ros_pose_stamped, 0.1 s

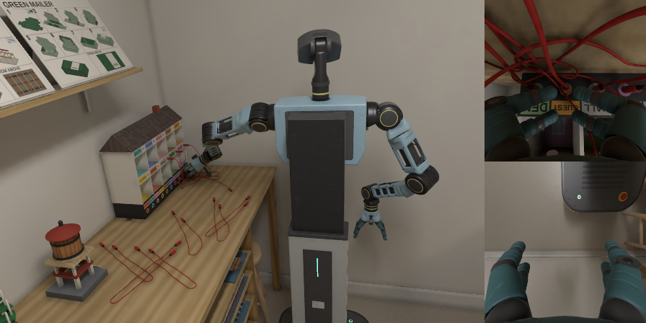R 265 -199 658, 0 0 -100, 0 100 0, 112, tips 19 -66 131, 19 66 131, -19 66 131, -19 -66 131. L 394 755 884, 2 82 -57, -100 3 0, 18, tips 19 17 109, 19 -17 109, -19 -17 109, -19 17 109. Base. Camera -1376 -122 1681, 89 28 -36, 27 -96 -8
right_pose: {position: {x: 0.2650, y: -0.1990, z: 0.6582}, orientation: {x: 0.000, y: -1.000, z: 0.001, w: 0.001}}
right_gripper: {position: 0.1117}
right_thumb: {thumb_x: 0.0186, thumb_y: -0.0659, thumb_z: 0.1311}
right_index: {index_x: 0.0186, index_y: 0.0657, index_z: 0.1312}
right_middle: {middle_x: -0.0186, middle_y: 0.0657, middle_z: 0.1312}
right_ring: {ring_x: -0.0186, ring_y: -0.0657, ring_z: 0.1312}
left_pose: {position: {x: 0.3944, y: 0.7552, z: 0.8844}, orientation: {x: -0.618, y: 0.634, z: 0.323, w: 0.333}}
left_gripper: {position: 0.0183}
left_thumb: {thumb_x: 0.0185, thumb_y: 0.0171, thumb_z: 0.1091}
left_index: {index_x: 0.0186, index_y: -0.0175, index_z: 0.1087}
left_middle: {middle_x: -0.0186, middle_y: -0.0171, middle_z: 0.1090}
left_ring: {ring_x: -0.0186, ring_y: 0.0167, ring_z: 0.1093}
base: {forward: 0.0000, left: 0.0000, turn_left: 0.000}

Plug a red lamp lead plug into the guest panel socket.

right_pose: {position: {x: 0.2648, y: -0.1991, z: 0.6583}, orientation: {x: 0.000, y: -1.000, z: 0.001, w: 0.001}}
left_pose: {position: {x: 0.3928, y: 0.7131, z: 0.8989}, orientation: {x: -0.627, y: 0.639, z: 0.313, w: 0.318}}
left_gripper: {position: 0.0176}
left_thumb: {thumb_x: 0.0185, thumb_y: 0.0176, thumb_z: 0.1093}
left_index: {index_x: 0.0186, index_y: -0.0170, index_z: 0.1088}
left_middle: {middle_x: -0.0186, middle_y: -0.0173, middle_z: 0.1090}
left_ring: {ring_x: -0.0186, ring_y: 0.0169, ring_z: 0.1092}
base: {forward: 0.0000, left: 0.0001, turn_left: 0.000}
